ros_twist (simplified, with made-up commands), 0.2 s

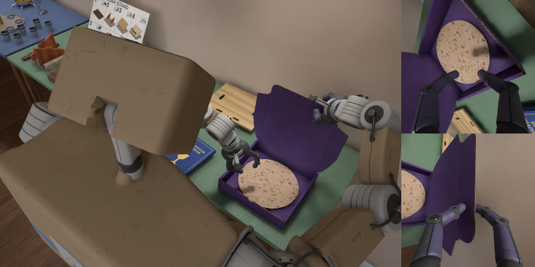R 659 -131 1119, 63 47 -62, 71 -3 70, 11, tips 0 -13 146, 0 15 146. L 488 -6 890, 33 -34 -88, -61 63 -47, 36, tips 0 26 146, 0 -26 146. Base. Camera -176 -277 1771, 57 41 -72, 60 -80 2

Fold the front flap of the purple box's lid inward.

right_twist: {linear: {x: -0.001, y: 0.003, z: 0.002}, angular: {x: -0.01, y: -0.05, z: 0.00}}
right_gripper: {position: 0.004}
right_thumb: {thumb_x: 0.000, thumb_y: 0.016, thumb_z: 0.000}
right_index: {index_x: 0.000, index_y: -0.009, index_z: 0.000}
left_twist: {linear: {x: -0.001, y: -0.002, z: 0.000}, angular: {x: 0.00, y: 0.00, z: 0.00}}
left_gripper: {position: 0.036}
left_thumb: {thumb_x: 0.000, thumb_y: 0.000, thumb_z: 0.000}
left_index: {index_x: 0.000, index_y: 0.000, index_z: 0.000}
cmd_vel: {linear: {x: 0.000, y: 0.000}, angular: {z: 0.00}}
